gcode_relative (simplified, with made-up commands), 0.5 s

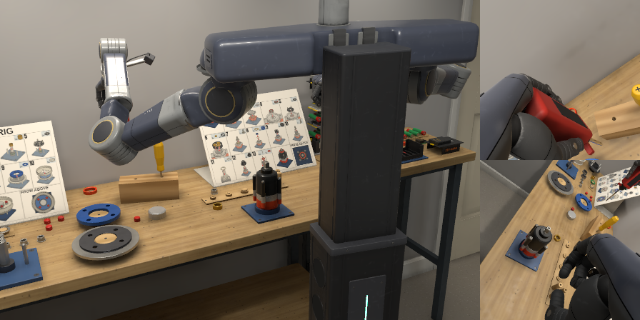R 477 -189 305, -1 -1 -100, -9 100 -1, 7, tips 18 31 106, 18 63 108, 6 44 74, -10 40 66, -21 39 59. L 592 425 315, 4 -2 -100, -99 -15 -3, 34, tips 24 -21 124, 20 -72 125, 4 -69 125, -13 -63 121, -28 -66 109. Base. Camera -989 464 743, 91 -23 -36, -26 -97 -2

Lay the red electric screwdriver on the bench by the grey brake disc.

T1 G91 G1 X0.0 Y0.0 Z0.0 A0.0 B0.0 C0.0 S7.0
T2 G91 G1 X-55.1 Y22.9 Z0.6 A0.3 B0.9 C19.6 S18.9
T2 M100 (ring) 0.4 1.6 -0.5
